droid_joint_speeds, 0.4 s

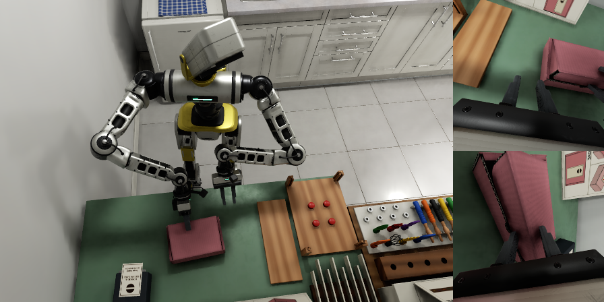R joints 90 25 -117 106 34 -58 4, 517 -49 96, 66 14 -74, 72 16 67, 41. L joints 52 33 -75 128 17 -105 88, 425 114 127, 65 14 -74, 21 -98 0, 30. Torso joints 482. Base. Camera 833 101 1266, -49 0 -87, -3 100 1

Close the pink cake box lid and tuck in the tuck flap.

[0.13, -0.08, 0.03, -0.27, 0.88, 0.13, -0.60, 0.65, 0.00, 0.00, 0.00, 0.00, 0.00, 0.00, 0.00, 0.73, 0.000, 0.000, 0.000, 0.000]
